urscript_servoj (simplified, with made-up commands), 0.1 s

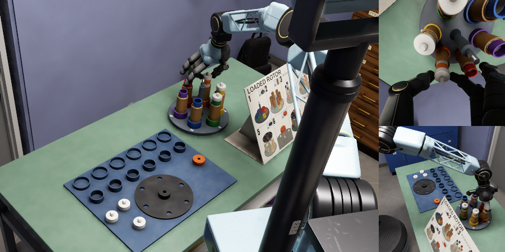R joints 15 66 27 57 -30 46 -82, 1018 -40 1023, 27 3 -96, -7 100 1, 30, tips 0 -27 175, 30 95 176, 0 26 177, -30 95 176. Torso joints 666. Camera -465 525 2007, 74 -26 -62, -25 -96 10
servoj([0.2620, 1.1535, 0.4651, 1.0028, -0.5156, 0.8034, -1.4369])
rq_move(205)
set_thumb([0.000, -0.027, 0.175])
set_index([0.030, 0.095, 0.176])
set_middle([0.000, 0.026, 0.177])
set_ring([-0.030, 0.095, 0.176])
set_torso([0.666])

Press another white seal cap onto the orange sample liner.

servoj([0.2603, 1.1605, 0.4621, 1.0021, -0.5174, 0.7972, -1.4358])
rq_move(226)
set_index([0.030, 0.095, 0.177])
